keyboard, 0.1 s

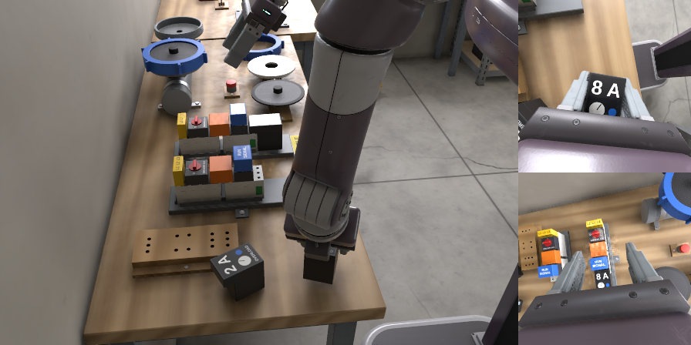R -61 376 851, -58 81 -6, -9 1 100, 65. L 88 538 508, 14 86 49, 96 0 -27, 49. Base. Camera 590, -2 62 78, 100 3 0

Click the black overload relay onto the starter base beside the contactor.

L> a6 r5 w3 k2 q3 x10
